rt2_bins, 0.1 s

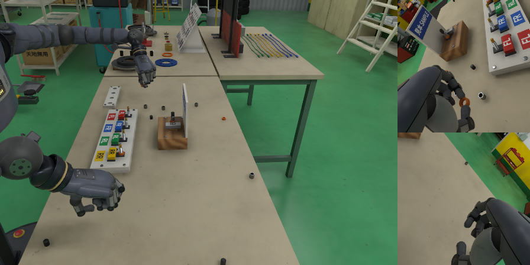R 399 -419 124, 6 1 -100, 96 26 6, 15, tips 17 26 106, 17 68 108, 7 44 74, -10 40 66, -21 39 59. L 556 331 87, 1 -5 -100, -26 96 -5, 5, tips 18 -32 107, 18 -60 109, 6 -44 67, -10 -41 60, -21 -40 54. Base. Camera 475 -925 621, 22 82 -52, 97 -24 3

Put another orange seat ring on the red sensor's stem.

0 128 128 128 128 128 128 217 128 128 128 128 128 128 128 128 128 128 128 128 128 128 128 121 112 128 128 127 119 251 128 128 128 128 128 128 128 128 128 128 128 128 128 128 128 128 128 128
